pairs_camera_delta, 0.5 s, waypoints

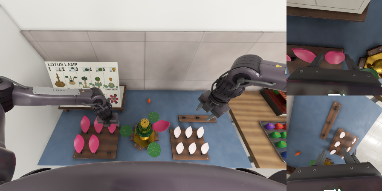R 300 90 563, 0 58 81, 51 70 -50, 52. L -199 185 720, 0 58 81, 100 1 -1, 71. Base. Head 0 54. Camera 740, 0 -58 -81

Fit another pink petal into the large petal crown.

R: position x=+0 y=+0 z=+0 | L: position x=+1 y=+0 z=+0 grip=-40 | base forward=+0 left=+0 turn_left=+0.0 | head pan=+0.1 tilt=+0.0
